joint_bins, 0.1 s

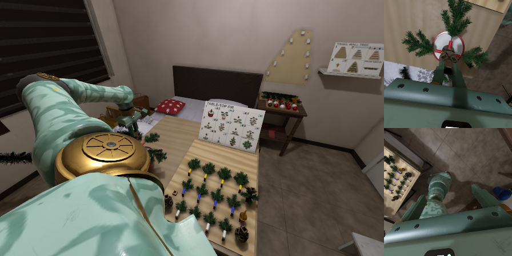R joints 126 55 -91 118 -107 131 -160, 337 -235 544, 0 0 -100, 0 -100 0, 110. L joints 69 114 -98 77 130 -75 -74, 123 734 269, 2 -1 -100, -80 -61 -1, 19. Torso joints 458. Base. Head 59 36. Camera 77 75 731, 42 69 -59, 85 -52 0

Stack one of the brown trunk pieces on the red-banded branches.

128 128 128 128 128 128 128 255 128 128 126 128 128 130 127 0 128 128 128 128 128 128
